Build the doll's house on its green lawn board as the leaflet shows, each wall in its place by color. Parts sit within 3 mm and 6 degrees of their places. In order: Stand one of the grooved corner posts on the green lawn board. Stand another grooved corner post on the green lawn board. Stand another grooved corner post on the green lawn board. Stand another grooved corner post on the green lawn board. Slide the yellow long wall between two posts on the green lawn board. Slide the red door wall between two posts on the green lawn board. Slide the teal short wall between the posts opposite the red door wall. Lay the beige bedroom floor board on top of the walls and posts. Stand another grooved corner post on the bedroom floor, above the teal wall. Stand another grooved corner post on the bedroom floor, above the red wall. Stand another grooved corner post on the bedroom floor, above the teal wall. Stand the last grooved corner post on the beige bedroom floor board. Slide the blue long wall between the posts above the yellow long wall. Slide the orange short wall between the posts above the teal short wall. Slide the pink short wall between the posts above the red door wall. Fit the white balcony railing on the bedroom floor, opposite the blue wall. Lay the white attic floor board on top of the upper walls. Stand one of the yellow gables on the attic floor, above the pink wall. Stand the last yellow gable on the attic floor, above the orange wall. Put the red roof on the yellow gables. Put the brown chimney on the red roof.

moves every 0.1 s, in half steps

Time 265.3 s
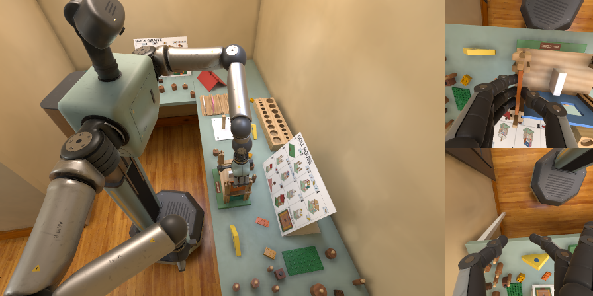C551 R466707299500600500485500599037t500471645i523602629m500526647r477601631e416612252 L521704373502599489484511598000t500510644i523492646m500492646r477492646e511599446

hold
hold
hold
hold
L498502502500500502500
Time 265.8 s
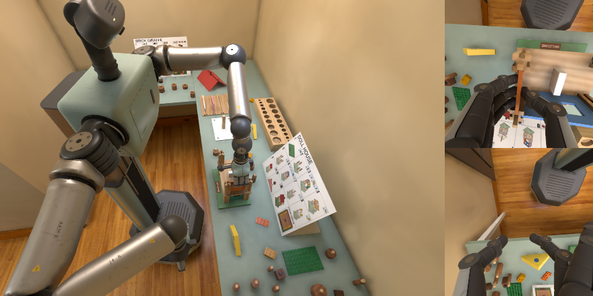C551 R466707299500600500485500599037t500471645i523602629m500526647r477601631e416612252 L522704373502599489484511598000t500510644i523492646m500492646r477492646e511598446

L498506502
L498508502
L498506502
L497504504
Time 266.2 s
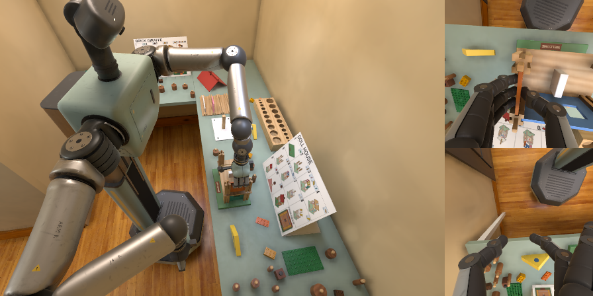C551 R466707299500600500485500599037t500471645i523603629m500526647r477601631e416612252 L521706372501599489484511598000t500510644i523492646m500492646r477492646e511599445

L497498504
hold
hold
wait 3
Lt500485493i500510495m500510495r500511495
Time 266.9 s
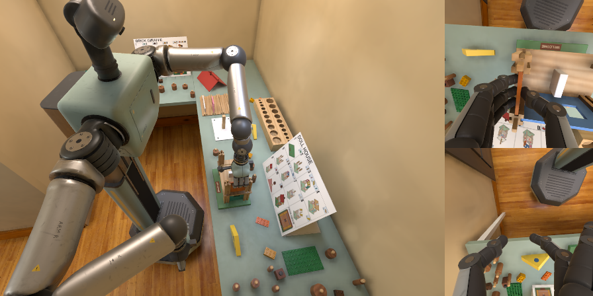C551 R466707299500600500485500599037t500471645i523602629m500526647r477601631e416612252 L521706373501599489484511598000t500510644i523492646m500492646r477492646e511599445

Lt500497499i500503499m500502499r500503499
Lt500501500i500499500m500499500r500499500
hold
Li500499500m500499500r500499500
Lt500500499r500499500
Lt500503500i500497500m500496500r500496500
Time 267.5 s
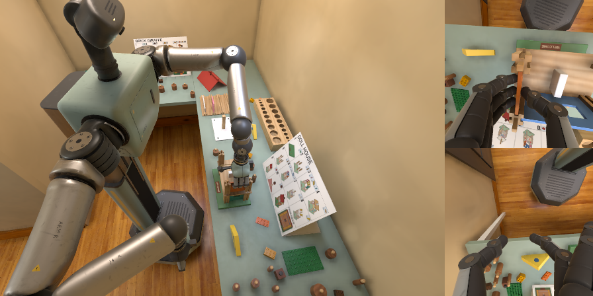C551 R466707299500600500485500599037t500471645i523602629m500526647r477601631e416612252 L521706373501599489484511598005t500512644i523490647m500490647r477489647e511599445

Lt500509500i500491499m500491499r500492499
Lt500509501m500493500r500493500
Lt500505500i500495500
Lt500502500
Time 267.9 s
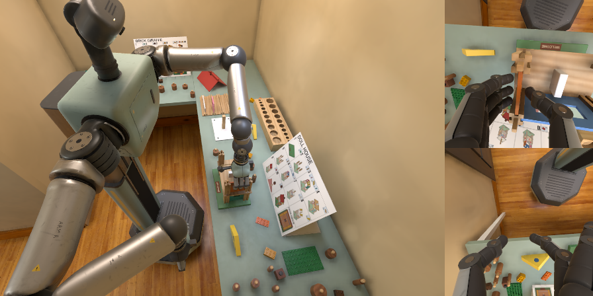C551 R466707299500600500485500599037t500471645i523602629m500526647r477601631e416612252 L521706373501599489484511598019t500519645i523482646m500483647r477483647e511599445

hold
L498490502
L498464502
L499432504
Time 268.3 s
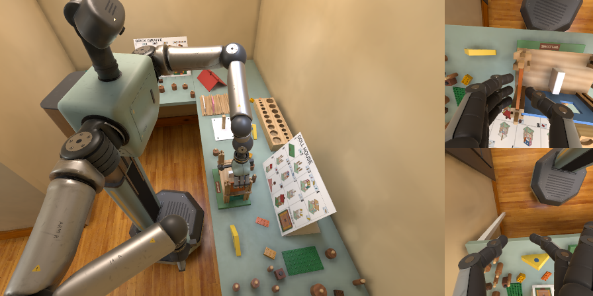C551 R466708299500600500485500599037t500471645i523602629m500526647r477601631e416612252 L522701373501599489484511598020t500520645i523482647m500482647r477482647e511597446

L499406504
L499396516500496500500e488438524
L503402543500492500500e487440544
L508426574502486502500e487452569
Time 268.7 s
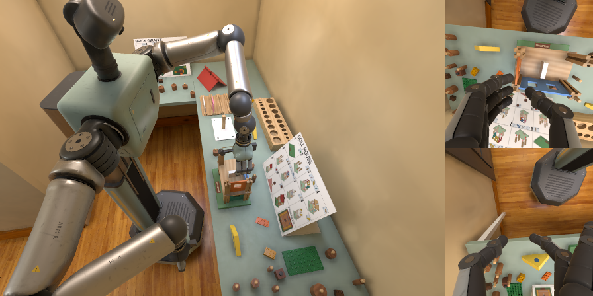C551 R466708299500600500485500599037t500471645i523602629m500526647r477601631e416612252 L522680378502599489480511597020t500520645i523482647m500482647r477482647e508584453

L514470602501480504500
L518508616501476504500
L517528618502474502500
L515534618504470503500e488522587
